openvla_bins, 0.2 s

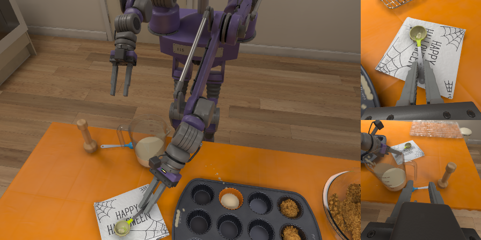R -200 -91 887, -9 99 -14, -99 -7 14, 32. L -101 251 782, -51 85 15, -74 -52 43, 12. Camera 756, 0 -69 -72

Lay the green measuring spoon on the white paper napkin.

128 128 128 128 128 128 103 128 128 128 128 128 128 107
